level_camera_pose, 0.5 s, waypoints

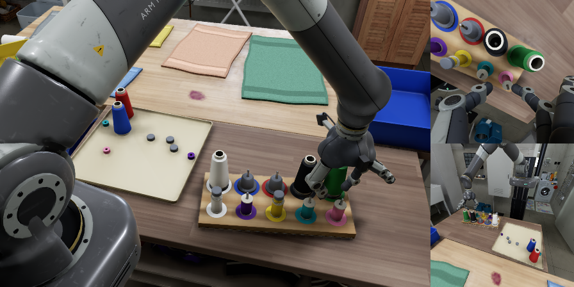R 278 675 579, 4 100 2, 94 -5 33, 38, tips 0 -32 176, 30 121 160, 0 30 178, -30 123 158. Base. Camera 1620, 0 68 73, 100 0 0
R569669395504600502594495533038t500500500i500500500m500500500r500500500 B500500500

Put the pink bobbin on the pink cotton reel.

R544656405505600501595495531025t500506499i500502497m500491498r500500501
